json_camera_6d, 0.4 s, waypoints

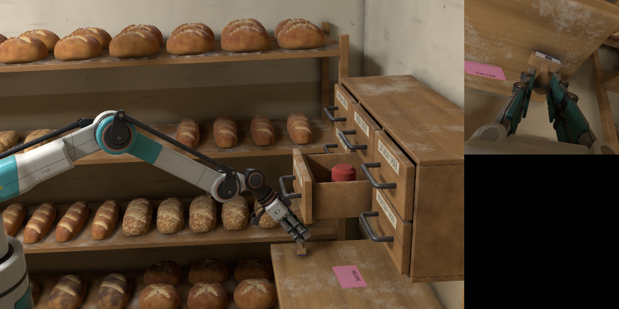R 223 258 1927, 65 71 28, -5 -32 94, 28. Camera 958, -5 -94 -33
{"arm": {"position": [0.223, 0.258, 1.927], "rotation": [-0.761, 0.625, 0.174, -0.050, -0.325, 0.945], "gripper": 0.028}}

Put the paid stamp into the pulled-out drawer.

{"arm": {"position": [0.202, 0.251, 1.923], "rotation": [-0.761, 0.625, 0.174, -0.050, -0.324, 0.945], "gripper": 0.000}}
